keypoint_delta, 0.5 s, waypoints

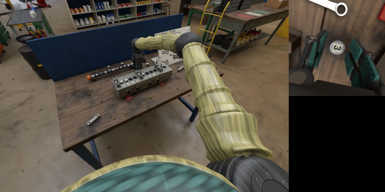R -57 636 921, 0 100 1, 51 1 -86, 47. Base. Camera 672, 0 73 68, 100 0 0

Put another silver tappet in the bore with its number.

R501500499512500481487500523
